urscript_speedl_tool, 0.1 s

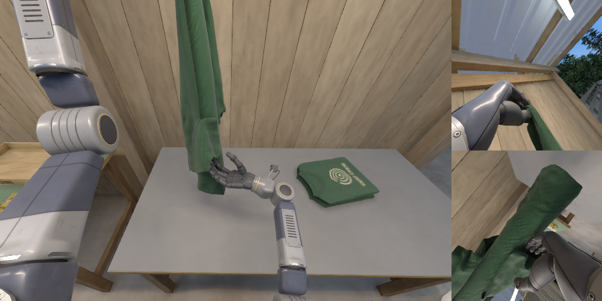R -15 420 418, -64 -72 27, -66 70 28, 67, tips 15 6 124, 21 89 125, 4 88 125, -12 89 121, -27 88 109. L -82 -105 489, 86 34 38, -31 94 -14, 0, tips 14 -42 125, 21 -52 126, 3 -49 127, -12 -47 122, -28 -48 109. Base. Head 0 42. Camera 815, 0 67 74, 100 0 0

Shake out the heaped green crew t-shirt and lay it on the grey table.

speedl(in_tool([-0.007, -0.006, 0.065, 0.00, 0.00, 0.00]), a=5) # right
rq_move(74) # right
set_thumb([0.000, 0.000, 0.000]) # right
set_index([0.000, 0.000, 0.000]) # right
set_middle([0.000, 0.000, 0.000]) # right
set_ring([0.000, 0.000, 0.000]) # right
set_little([0.000, 0.000, 0.000]) # right
speedl(in_tool([0.000, 0.000, 0.000, 0.00, 0.00, 0.00]), a=5) # left
rq_move(255) # left
set_thumb([0.000, 0.000, 0.000]) # left
set_index([0.000, 0.000, 0.000]) # left
set_middle([0.000, 0.000, 0.000]) # left
set_ring([0.000, 0.000, 0.000]) # left
set_little([0.000, 0.000, 0.000]) # left
set_base([0.000, 0.000, 0.00])
set_head([0.00, 0.00])
